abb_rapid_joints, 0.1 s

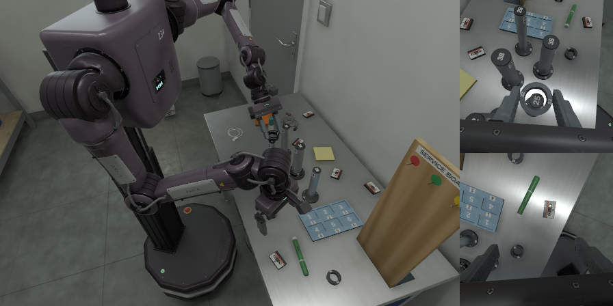R joints 7 3 -10 108 13 -108 32, 480 -184 196, 9 2 -100, -56 -83 -7, 110. L joints 72 75 -108 125 -23 -15 -109, 420 160 192, 40 -47 -79, -77 -64 0, 46. Torso joints 875. Base. Camera 488 -572 843, -22 66 -71, 97 24 -7
T_ROB_R: MoveAbsJ [6.6,2.8,-9.9,107.5,12.9,-108.3,31.9], vmax, fine, tool0;
T_ROB_R: g_MoveTo 110.0;
T_ROB_L: MoveAbsJ [72.1,74.7,-107.8,124.6,-22.7,-15.2,-108.6], vmax, fine, tool0;
T_ROB_L: g_MoveTo 46.2;
Set_torso [875.0];
Set_base [0.0,0.0,0.0];

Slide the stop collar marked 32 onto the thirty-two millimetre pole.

T_ROB_R: MoveAbsJ [6.6,2.9,-10.0,107.5,12.9,-108.3,32.0], vmax, fine, tool0;
T_ROB_L: MoveAbsJ [73.7,77.4,-106.4,123.8,-25.5,-11.3,-108.8], vmax, fine, tool0;
T_ROB_L: g_MoveTo 36.2;
